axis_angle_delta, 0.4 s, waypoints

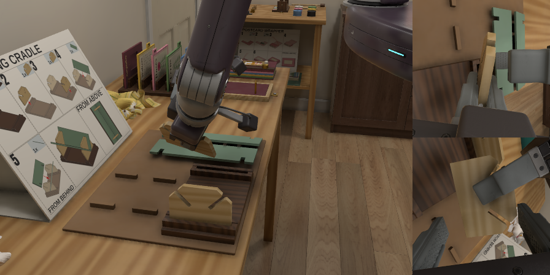R 482 -86 142, 35 69 -64, 32 55 77, 92. L 474 -40 129, 0 -69 -73, -53 -62 58, 12. Base. Camera 567 754 487, -14 -90 -41, -99 15 0

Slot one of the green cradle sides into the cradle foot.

right position: -5.1 -11.5 -4.4; rotation: -0.91 0.39 0.14 26.4; gripper: 7.7
left position: -5.2 -3.3 -1.7; rotation: 0.79 -0.43 0.44 25.4; gripper: 0.0
base: 0.0 0.0 0.0
